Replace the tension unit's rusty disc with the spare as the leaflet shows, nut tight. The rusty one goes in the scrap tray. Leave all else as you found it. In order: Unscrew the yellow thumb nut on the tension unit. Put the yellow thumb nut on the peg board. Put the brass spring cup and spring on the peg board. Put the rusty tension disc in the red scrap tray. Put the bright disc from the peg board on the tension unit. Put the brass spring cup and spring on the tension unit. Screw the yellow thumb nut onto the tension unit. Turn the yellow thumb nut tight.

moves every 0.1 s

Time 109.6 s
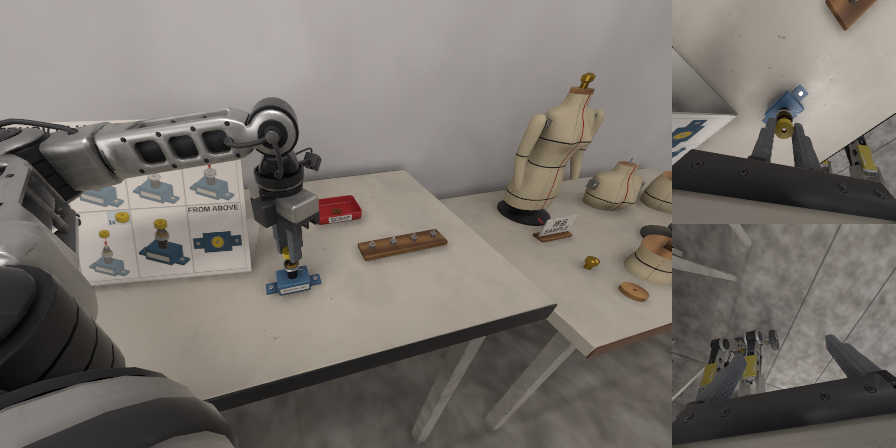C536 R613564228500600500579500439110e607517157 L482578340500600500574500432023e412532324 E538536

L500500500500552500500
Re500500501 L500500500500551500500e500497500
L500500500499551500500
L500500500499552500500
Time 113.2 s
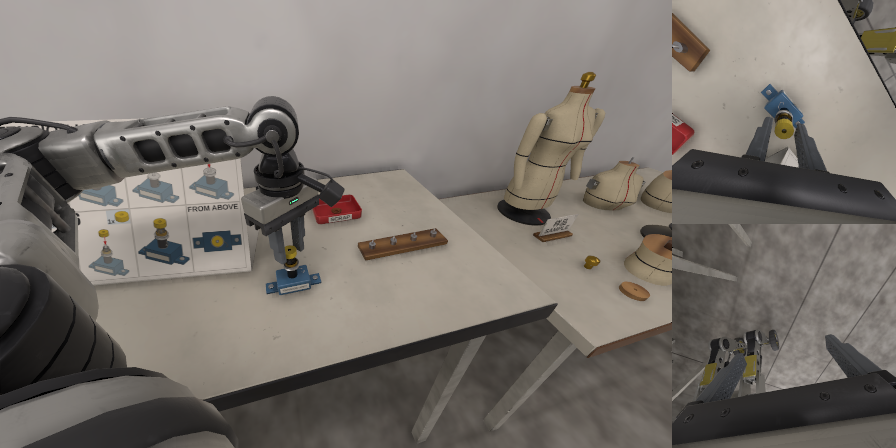C536 R611567226500600500579500439110e605520154 L478582337500600500445500417031e409535321 E538536

L500500500500448500500
L500500500500448500500
L500500500500449500500e500498499
L500500500500449500500
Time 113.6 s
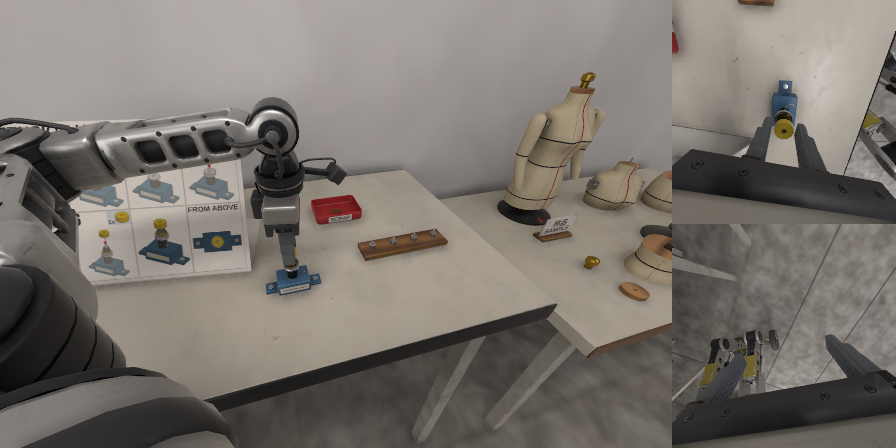C536 R613563228500600500579500439110e607517157 L482578340500600500519500402031e412531324 E538536

L500500500501448500500
L500500500501448500500
L500500500500449500500
L500500500500449500500
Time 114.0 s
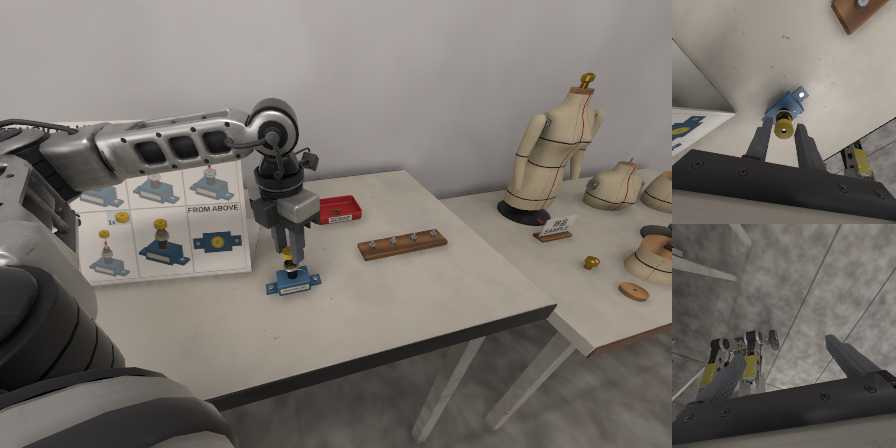C536 R613564228500600500579500439110e607517157 L482578340500600500583500444031e412532324 E538536

L500500500500449500500
Re500500501 L500500500500449500500e500497500
L500500500500448500500
L500499500501448500500
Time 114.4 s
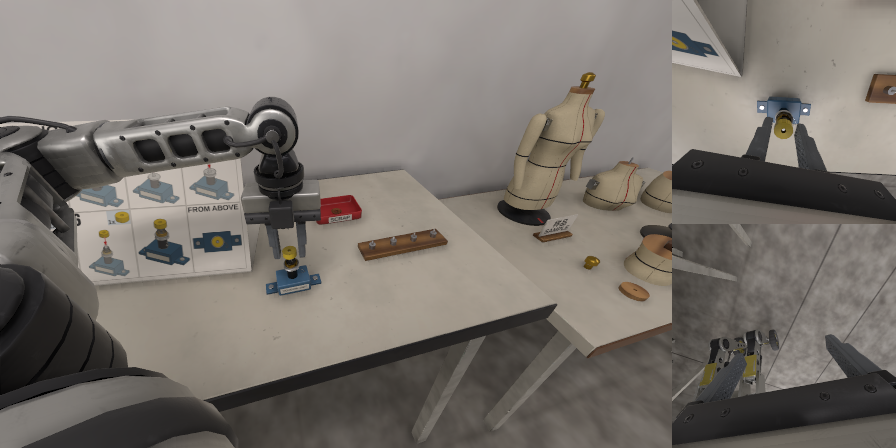C536 R613563228500600500579500439110e607517157 L482578340500600500598500520031e412531324 E538536

L500500500500448501500
L500500500500449500500
L500500500501449500500
L500500500501448500500
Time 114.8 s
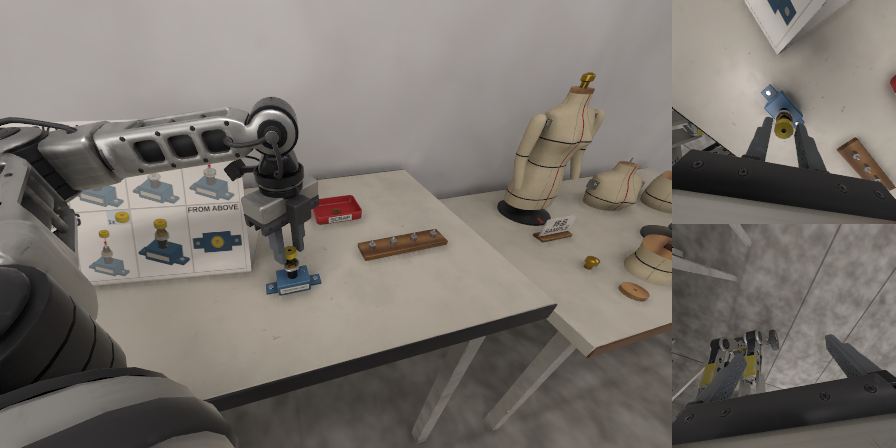C536 R613563228500600500579500439110e607517157 L482578340500600500564500577031e412531324 E538536

L500501500500452500500
L500500500500471500500
L500500500500490500500
hold
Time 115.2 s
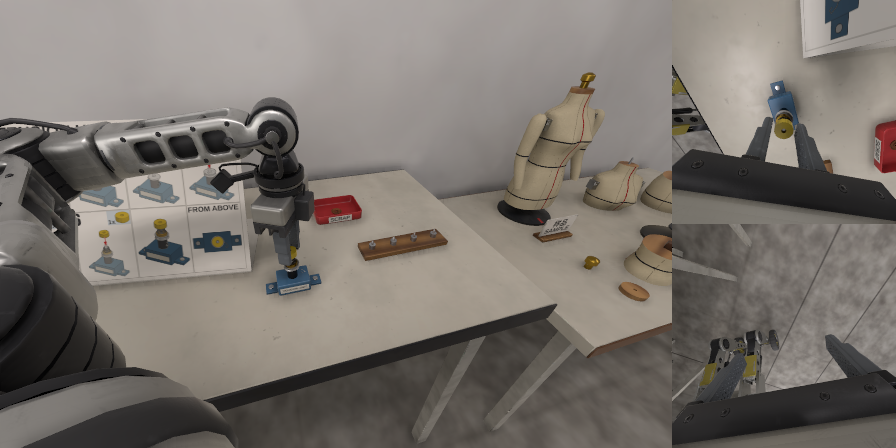C536 R613563228500600500579500439110e607517157 L482578340500600500522500598031e412531324 E538536

L500500500500500500468
hold
hold
hold
L500500500500504500500
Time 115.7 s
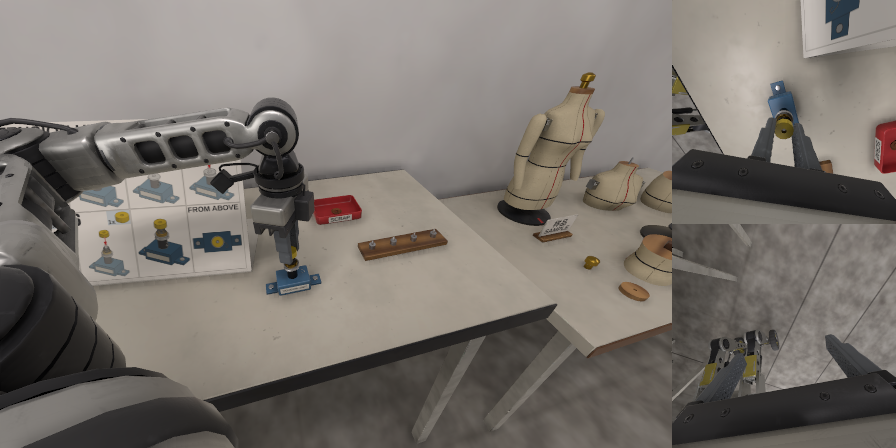C536 R613563228500600500579500439110e607517157 L482578340500600500522500598023e412531324 E538536

L500500500500522500500
L500500500499541500500
L500500500499549500500e500497500
L500500500499551500500
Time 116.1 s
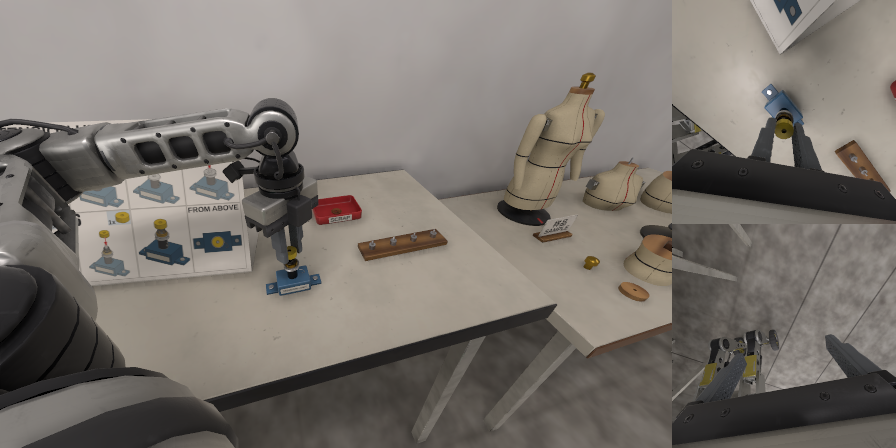C536 R613564228500600500579500439110e607517157 L482578340500600500568500574023e412531324 E538536

L500500500499551500500
L500500500499551500500
L500500500500551500500
L500500500500552500500
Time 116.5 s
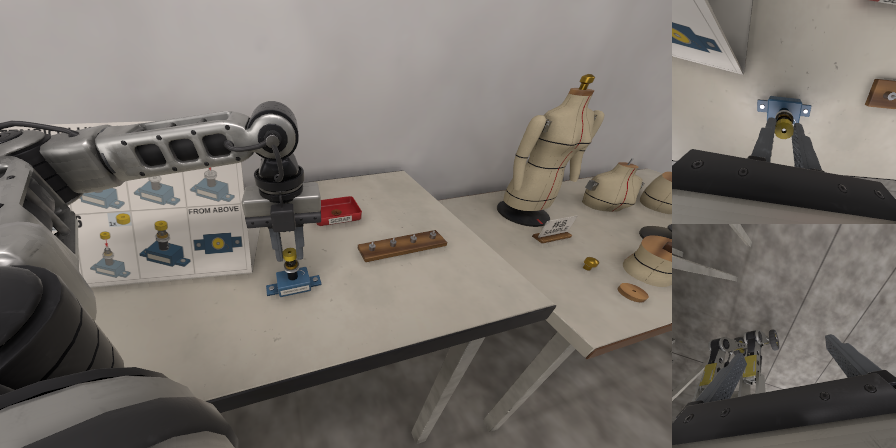C536 R613565228500600500579500439110e607518157 L482579340500600500600500505023e412532324 E538536

L500500500500552500500
L500500500500551500500
L500500500499551500500
L500500500499551501500
